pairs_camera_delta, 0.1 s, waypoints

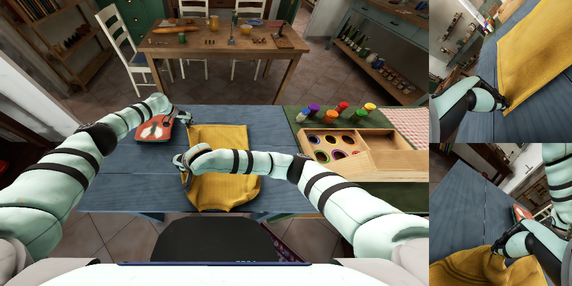R -124 105 563, -1 56 83, -82 -48 32, 0, tips 11 38 104, 18 36 103, 2 42 106. L -141 -88 761, -1 56 83, -92 33 -23, 0, tips 11 -42 104, 18 -39 104, 4 -42 106. Base. Head 0 50. Camera 1394, 1 -56 -83

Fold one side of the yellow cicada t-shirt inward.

R: position x=-1 y=+0 z=+1 rotation rx=+0.0 ry=+0.0 rz=+0.0 thumb thumb_x=+8 thumb_y=+35 thumb_z=-24 index index_x=-4 index_y=-21 index_z=-13 middle middle_x=+3 middle_y=-15 middle_z=-9 | L: position x=-3 y=+1 z=+3 rotation rx=-0.1 ry=-0.2 rz=+0.1 thumb thumb_x=+4 thumb_y=-19 thumb_z=-9 index index_x=-2 index_y=+12 index_z=-6 middle middle_x=-1 middle_y=+9 middle_z=-5 | base forward=+0 left=+0 turn_left=+0.0 | head pan=-0.9 tilt=+0.1
